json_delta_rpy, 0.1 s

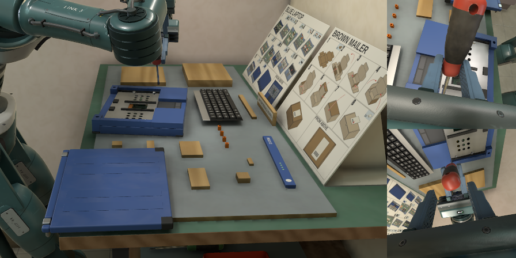R 384 -47 266, 17 56 -81, -96 27 -1, 47. L 404 22 171, -21 -73 -65, -96 27 0, 27. Base. Camera 151 -1304 506, 25 90 -37, 97 -25 3

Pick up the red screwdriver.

{"right": {"position": {"x": 2.3, "y": 6.8, "z": -10.9}, "rotation": {"roll": 0.0, "pitch": 0.0, "yaw": -0.6}}, "left": {"grip": 0.12}}
